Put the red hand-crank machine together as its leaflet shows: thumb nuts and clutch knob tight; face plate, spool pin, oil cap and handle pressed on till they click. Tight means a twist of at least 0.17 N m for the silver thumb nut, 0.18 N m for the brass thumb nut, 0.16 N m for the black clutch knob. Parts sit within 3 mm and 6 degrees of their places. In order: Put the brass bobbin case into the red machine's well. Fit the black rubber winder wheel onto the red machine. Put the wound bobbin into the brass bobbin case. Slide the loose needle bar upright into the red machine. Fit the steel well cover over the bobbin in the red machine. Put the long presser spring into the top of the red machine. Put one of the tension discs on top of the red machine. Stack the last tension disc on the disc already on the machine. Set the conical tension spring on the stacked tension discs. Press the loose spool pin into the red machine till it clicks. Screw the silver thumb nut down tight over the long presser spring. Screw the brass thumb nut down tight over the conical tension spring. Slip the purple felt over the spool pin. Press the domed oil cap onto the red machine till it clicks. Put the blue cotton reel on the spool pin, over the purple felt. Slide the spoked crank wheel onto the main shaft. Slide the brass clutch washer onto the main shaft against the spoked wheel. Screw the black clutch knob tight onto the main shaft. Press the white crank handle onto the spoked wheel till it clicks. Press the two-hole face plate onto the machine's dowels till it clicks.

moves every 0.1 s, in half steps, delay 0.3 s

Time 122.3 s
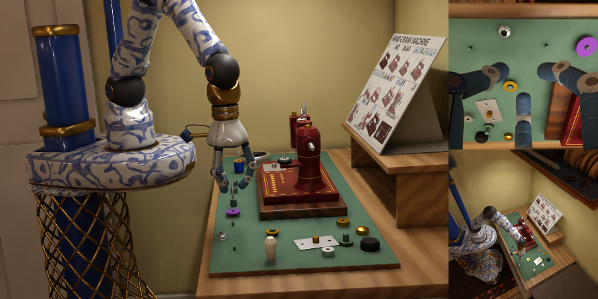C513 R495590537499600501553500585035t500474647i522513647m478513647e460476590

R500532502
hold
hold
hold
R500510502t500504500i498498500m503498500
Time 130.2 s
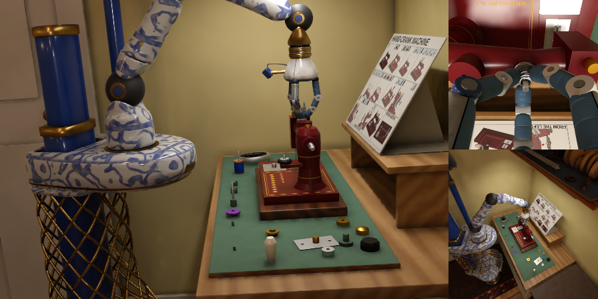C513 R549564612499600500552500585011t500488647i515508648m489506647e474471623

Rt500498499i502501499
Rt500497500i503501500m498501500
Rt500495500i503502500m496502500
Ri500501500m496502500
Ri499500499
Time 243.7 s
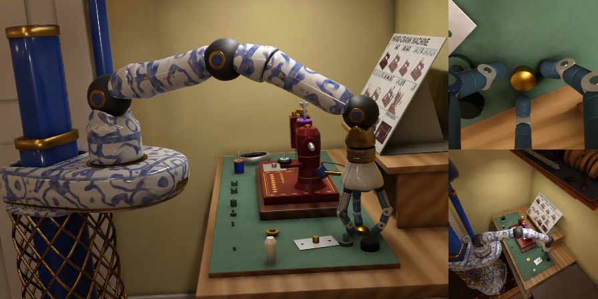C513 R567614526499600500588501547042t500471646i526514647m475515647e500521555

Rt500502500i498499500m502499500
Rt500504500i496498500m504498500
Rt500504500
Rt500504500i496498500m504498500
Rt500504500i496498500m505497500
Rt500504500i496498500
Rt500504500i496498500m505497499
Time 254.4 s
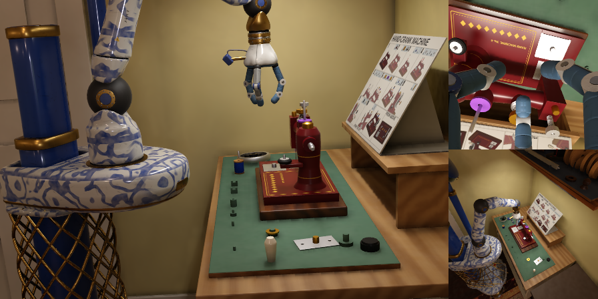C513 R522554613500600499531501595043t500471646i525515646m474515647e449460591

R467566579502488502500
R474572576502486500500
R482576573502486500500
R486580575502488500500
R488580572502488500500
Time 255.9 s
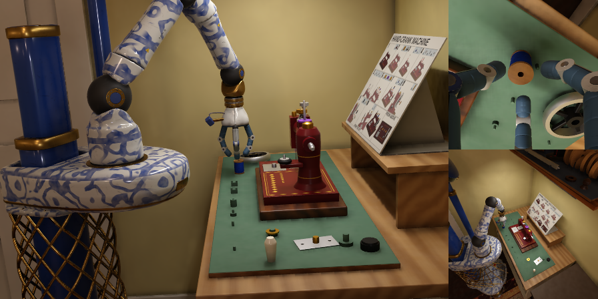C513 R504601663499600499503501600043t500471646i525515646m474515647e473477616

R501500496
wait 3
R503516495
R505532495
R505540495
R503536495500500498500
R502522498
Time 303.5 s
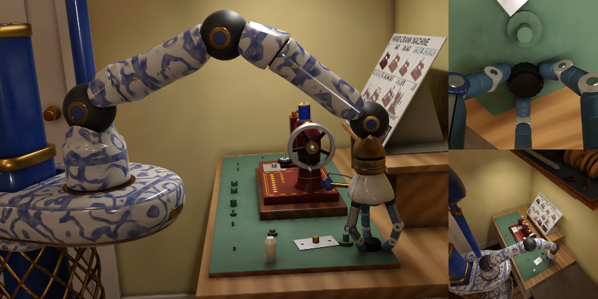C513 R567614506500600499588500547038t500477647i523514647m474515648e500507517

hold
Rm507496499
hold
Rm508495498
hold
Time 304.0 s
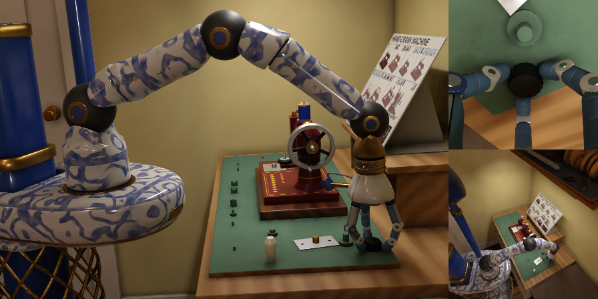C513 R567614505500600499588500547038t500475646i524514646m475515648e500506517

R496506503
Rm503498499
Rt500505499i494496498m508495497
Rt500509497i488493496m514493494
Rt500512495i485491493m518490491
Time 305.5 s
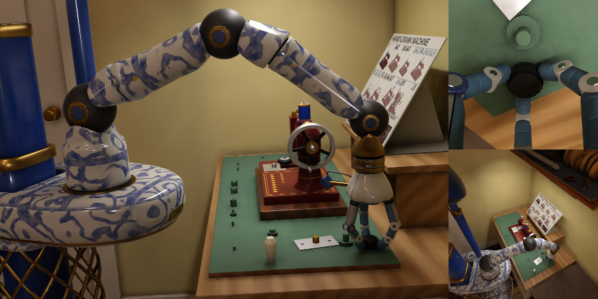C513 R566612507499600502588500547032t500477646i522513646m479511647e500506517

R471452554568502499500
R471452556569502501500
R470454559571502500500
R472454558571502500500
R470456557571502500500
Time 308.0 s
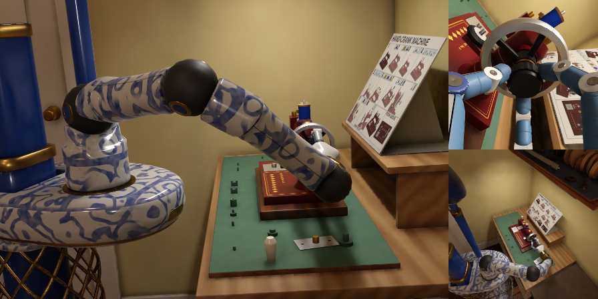C513 R547577556503500600591458498032t500477646i522513646m480512647e484526478

R501502508
R501502506
hold
hold
hold
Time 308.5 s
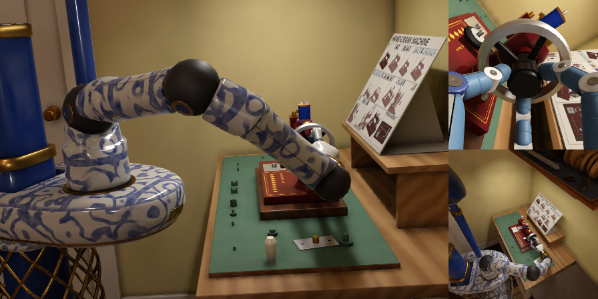C513 R547577558503500600591458498032t500477646i522513646m480512646e485526479

R500502502500500544500
R500500502502500589500
R500500502503500607500
R500500502503500609500
R500500502503502609500
R500500502503502609500
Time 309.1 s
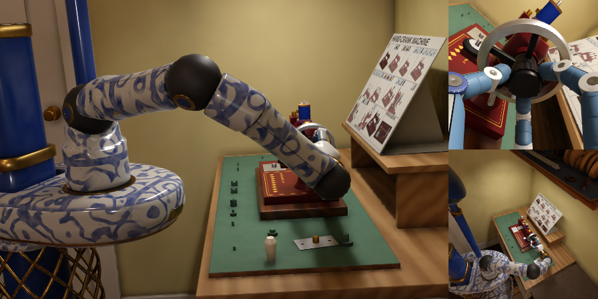C513 R547577558503500600599488497032t500477646i522513646m480512646e486524481

R502502502505500608500
R502502502505500606500
R502502502503500607500
R502502502503500609500
R502502502503500609500
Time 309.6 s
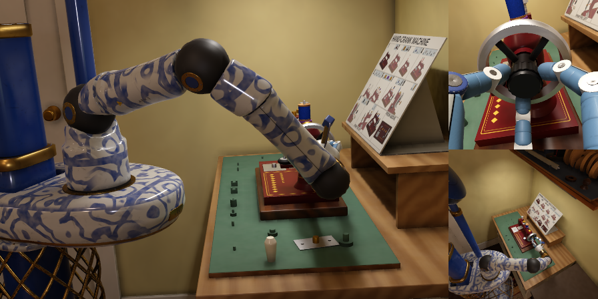C513 R547577558503500600565576498032t500477646i522513646m480512646e490518487

R500504502503500607500
R500504502503500607500
R500504502503500609500
R500504502503500609500i486493494m514492494
R500504502503500609500
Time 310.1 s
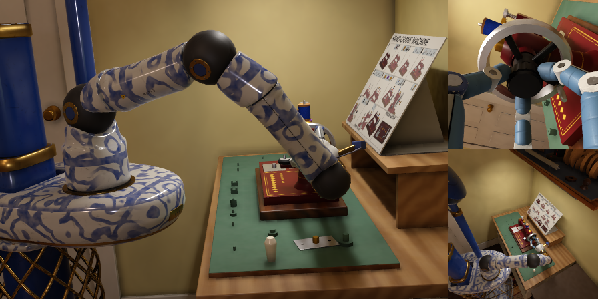C513 R547577558503500600472596501032t500477646i522513646m479511646e493515493

R500504502503500609500
R498504502503500609500
R498504502503498607500
R498504502503498609500
R498504502503500607500
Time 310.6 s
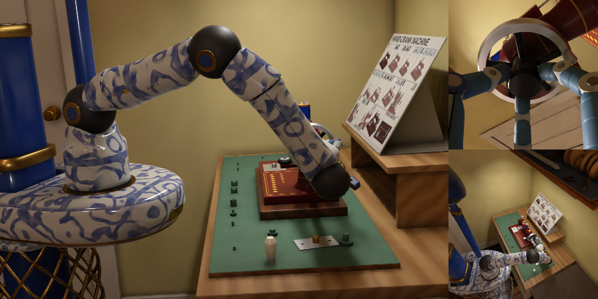C513 R547577558503500600404528503032t500477646i522513646m479511646e495513499

R496504503502500601500
R496504503501498564500
hold
hold
hold
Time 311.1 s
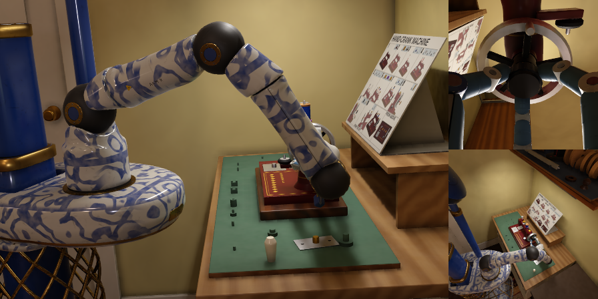C513 R547577558504500600422437503032t500476646i522513646m479511647e497512503

R500502500500500500500
Ri487492494m515494493
R498502500
hold
Rt500507498i492495497m509496497
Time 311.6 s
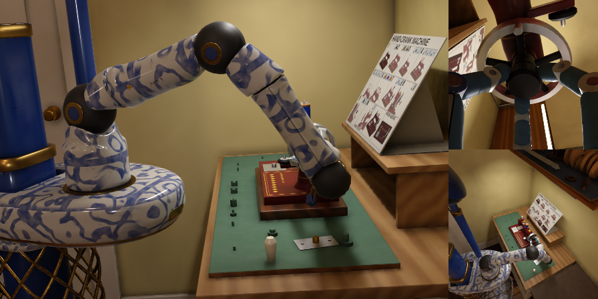C513 R547577558503501600430429503032t500477646i522513646m479511647e497512504

Rt500501500i499499500m502499500
Rt500499500i501500500m499500500
Rt500499500i501501500m499501500
Rt500498499i502501499m499501499
Rt500498500i502501500m498502500
Rt500498500i502501500
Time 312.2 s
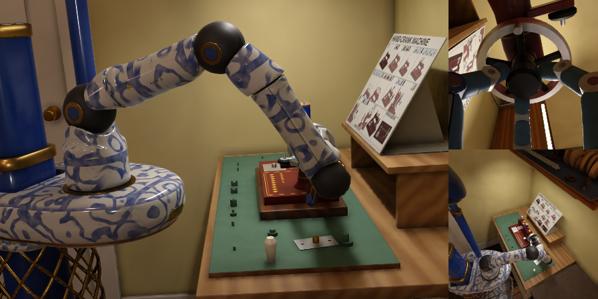C513 R547577558503501600430429503036t500474646i523513646m477511647e497512504

Ri500501500
R500502500500500484500t500498500m498502500
R498502500498500444500i501500501
R498502500498500409500i501500501
R500502500497500393500
R500504498497500391500t500499500
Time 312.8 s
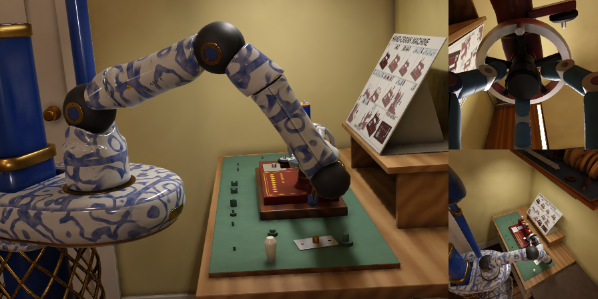C513 R547577559503500600423436503041t500472646i525515646m475514647e497512503

R500502498497500391500
R500502498495500394500
R500502500495500394500
R500502500497500393500
R500502500497500393500
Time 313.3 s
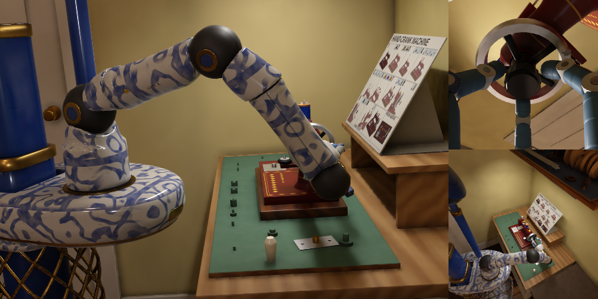C513 R547577558503500600404527503044t500470646i526515647m474515647e495513499

R500502498497500393500
R498502498497500393500
R500502498497500393500
R500502500497500391500
R500502500497500393500
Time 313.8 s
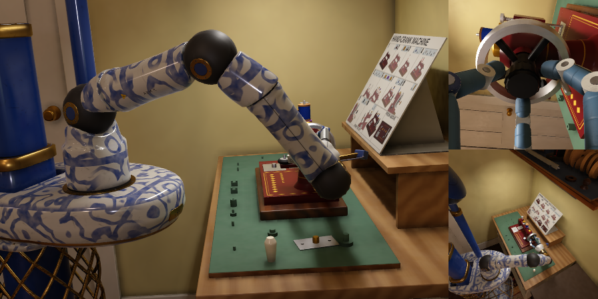C513 R547577558503500600469595501044t500470646i526515647m474515647e493515493

R500502498497500393500
R500502498497500393500
R500502500498500395500
R500502498497502393500
R500502498497500393500
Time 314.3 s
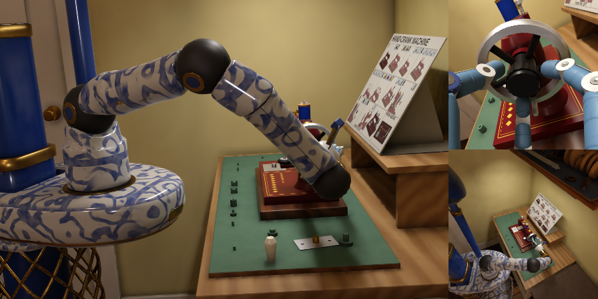C513 R547577558503500600563578498044t500470646i526515647m474515647e490519487

R500502498495500394500
R500502500495500394500
R500500498497500393500
R500502500497500393500
R500502500497500393500
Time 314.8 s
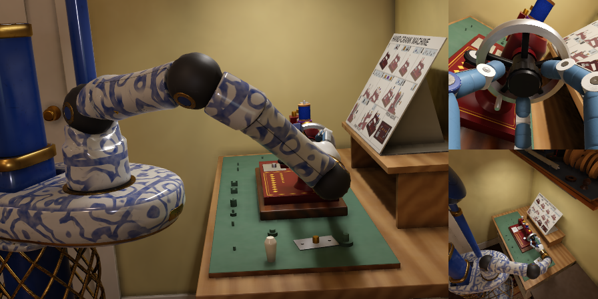C513 R547577558503500600599490497044t500470646i526515647m474515647e486524480

R500502498495500394500
R500502498496500410500
R500502500499500450500
R500502500
hold
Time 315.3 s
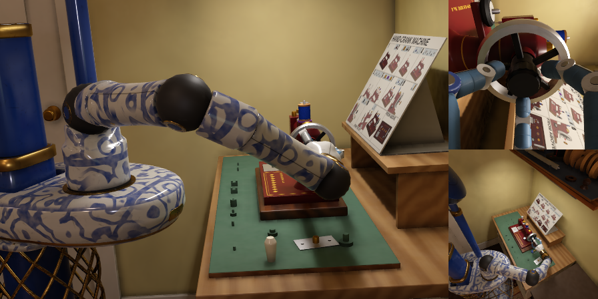C513 R547577558503500600555416499044t500470646i526515647m474515647e481532474

hold
Rt500503501i496498500m504498500
Rt500504501m505498500
Rt500504500i496497500m505498500
Ri497498499m503498499
Rt500505498i493496497m507496497
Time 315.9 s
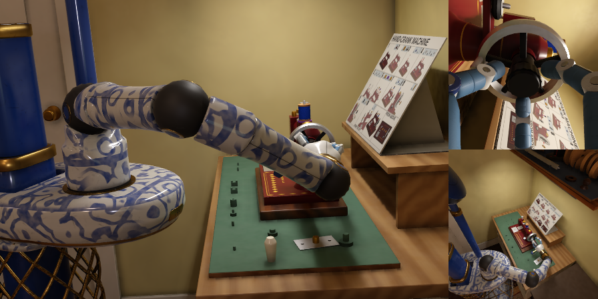C513 R547577558503500600535406499043t500470646i526515647m474515647e480534473

Rt500508497i488493495m512493495
R500502500500500516500t500510496i487493494m513492494
R500502500502500556500i487493494
R500502500502500591500m513492494
R500502500502500605500t500509496i486493493m514492493
R500502500503500609500t500510496
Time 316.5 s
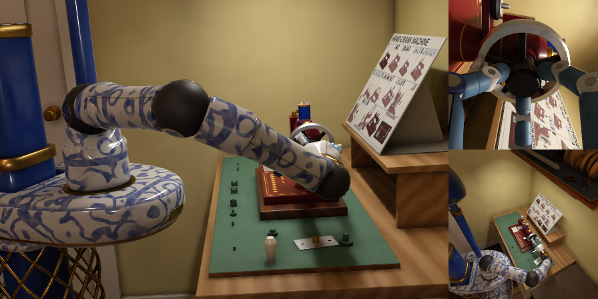C513 R547577558503500600536407499033t500475646i521512646m479512646e480534473

R500502500503500607500
R500502500504500604500m513491494
R500502500505500606500
R500502500503500607500
R500502500503500607500
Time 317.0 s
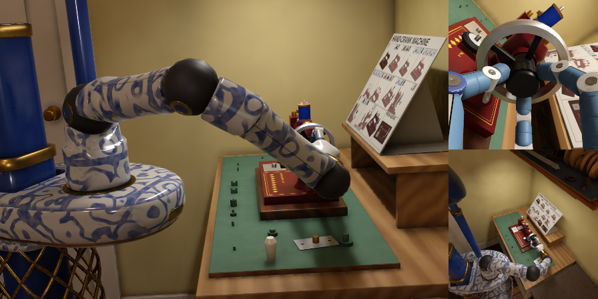C513 R547577558503501600597475497032t500476646i521512646m479513646e485525479

R500502500505500606500
R500502500505500606500
R498502500503500607500
R498502500503500607500
R500502502503500607500
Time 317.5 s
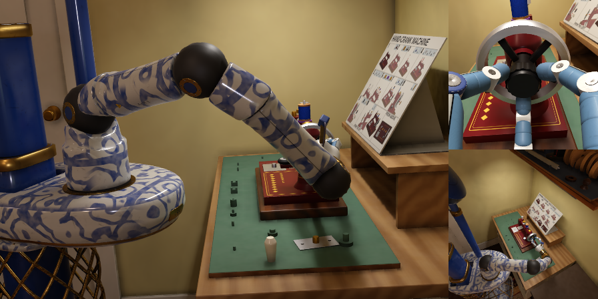C513 R547577558503500600574567498032t500476646i521512646m479512646e489520485

R500502502503500607500
R500502500503500607500
R498502502505500606500
R498502502505500606500
R498502500503500609500
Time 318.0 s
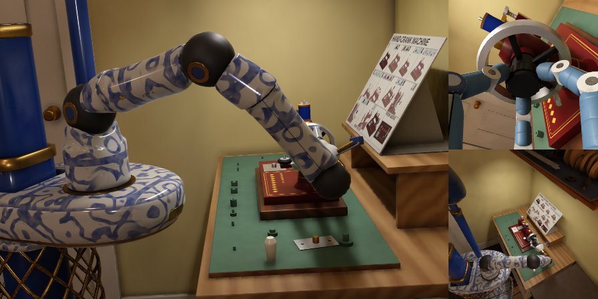C513 R547577558503500600485599500032t500476646i521512646m479512646e492516492

R500502502503500609500i485494494
R498502502503500607500
R498502502503500607500
R498502502503498607500
R500502502505498606500
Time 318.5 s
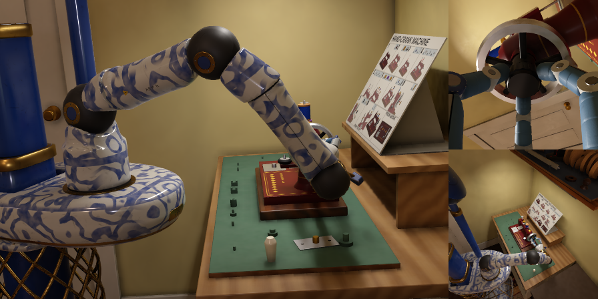C513 R547577558503500600409542503032t500476646i521511646m479512646e495513497

R500502502505500606500
R498502502502500591500
R498502502501500550500
hold
hold
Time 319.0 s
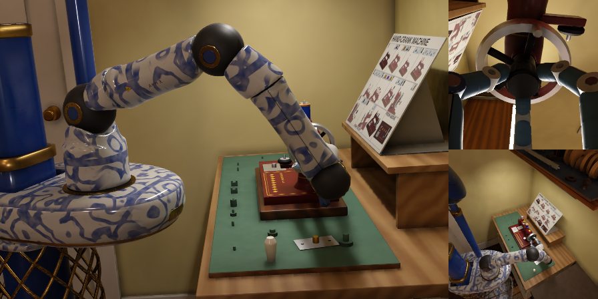C513 R547577558503500600415447503032t500476646i521512646m479512646e497512502

Rt500509497i488495496m512493495
Rt500504499i495498498m505497498
Rt500499500i501500500m499500500
Rt500499500i501501500m499501500
Rt500498500i501501500m499501500
R500502502t500498500i502501500m499501500
Rm498501500
hold
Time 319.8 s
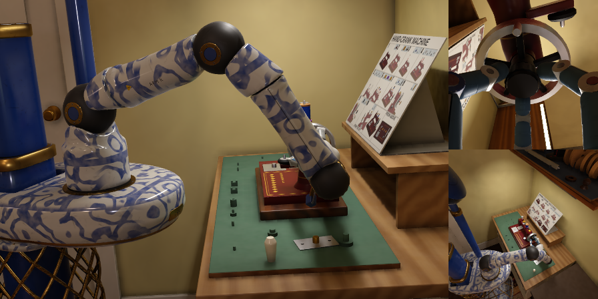C513 R547577558504500600429430503036t500474646i522512646m477513646e497512503

R500502500500500498500t500499500i501501500m498501500
R500502500499500466500t500499500i501501500
R500502500497500424500t500499500i502501500m499501500e497498494
R500502498496500400500t500499500
R500502498495500394500
R500502498497500393500
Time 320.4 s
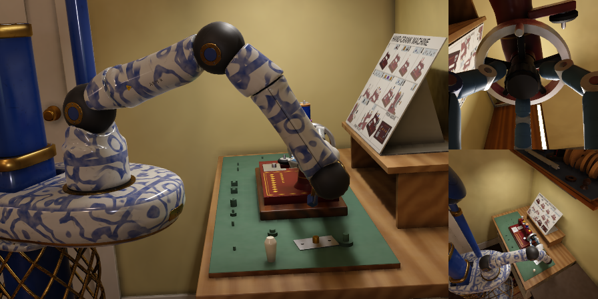C513 R547577559503500600422437503041t500471646i524514646m475514646e497512503

R500502500497500393500
R500502500497500391500
R498502500495500394500
R500502498497502393500
R500502498497500393500
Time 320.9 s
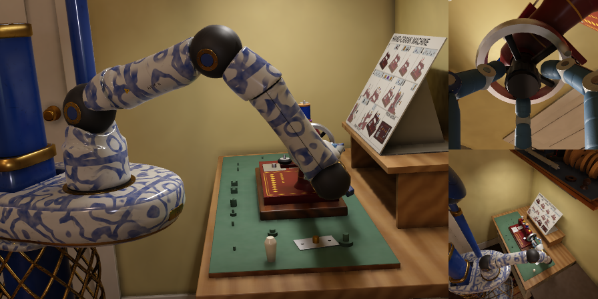C513 R547577559503500600404528503043t500470646i526514646m474515646e495513499

R500502498497500393500
R500502500495500394500
R500502500496500396500
R500502500497500393500
R500502500497500393500
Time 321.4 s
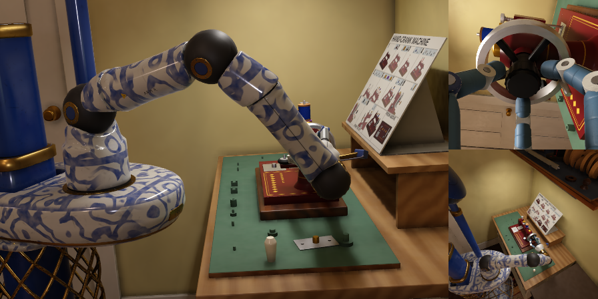C513 R547577559503500600461592501043t500470646i526514646m474515646e493515493

R500502498497500393500
R500502498497500393500
R500502498497500393500
R500502500497500393500
R500502500495500394500
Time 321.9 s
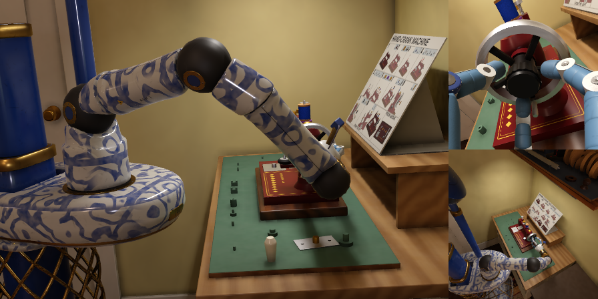C513 R547577559503500600563578498043t500470646i526514646m474515646e490519487

R500500500495500394500
R498502498497500393500
R500502498497500393500
R500502498497500393500
R500502500495500394500
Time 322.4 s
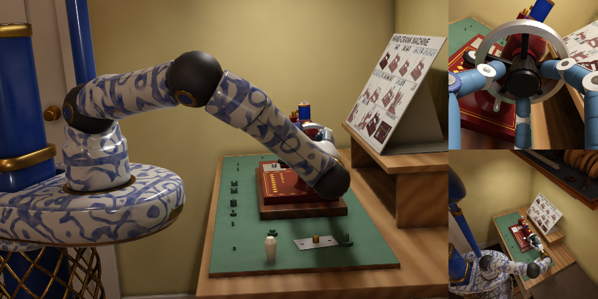C513 R547577559503501600600500497043t500470646i526514646m474515646e486524480

R500502500496500398500
R500502500498500430500
R500502498500500470500
hold
hold
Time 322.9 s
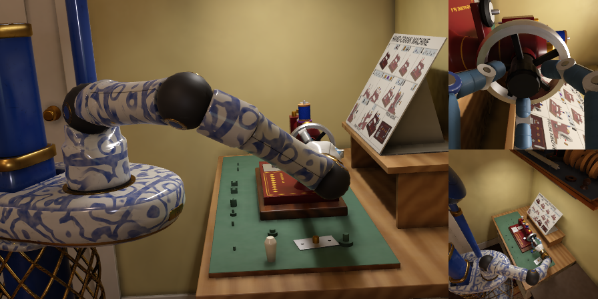C513 R547577559503500600547412499043t500470646i526514646m474515646e481532474

Rt500501500m501500500
Rt500504500i497499500m504498500
hold
Rt500504500m504498500
Rt500503500i497498500m500499500
Ri497498501
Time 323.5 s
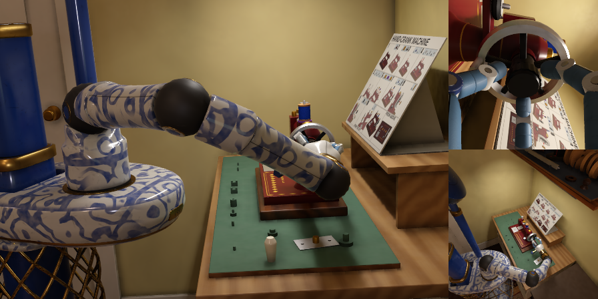C513 R547577558503500600535406499040t500473646i525514646m476514646e480534473

Rt500502499i497498499m505497498
Rt500506498i493496497m510495496
R500502502501500504500t500508497i491495496m512493495
R500502500501500536500
R500502500503500576500e515460520
R500502502502500601500t500508497i490495496
R500502502503500607500t500509496i489495495m512492495
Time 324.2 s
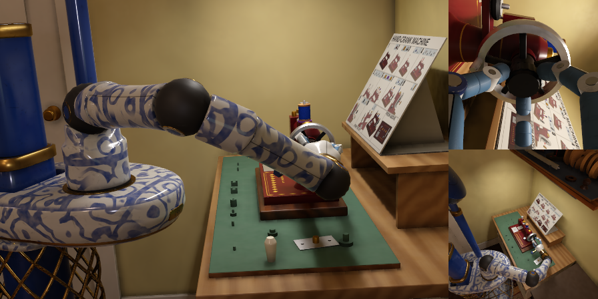C513 R547577558503500600536407499033t500476646i522512646m478513646e480534473

R500502500505500606500t500510496i487494494m513491494
R500502502505500606500
R500502502503500607500
R500502500503500607500i487494494m513491494
R500502502503500607500
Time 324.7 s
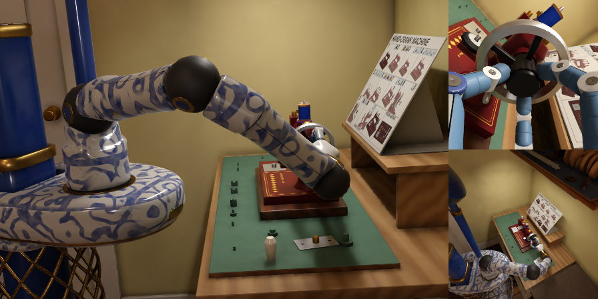C513 R547577558503500600597476497033t500476646i522512646m479513646e485525479

R500502502505500606500
R500502502505500606500
R500502502503500607500
R500502502503500607500
R500502502503500607500
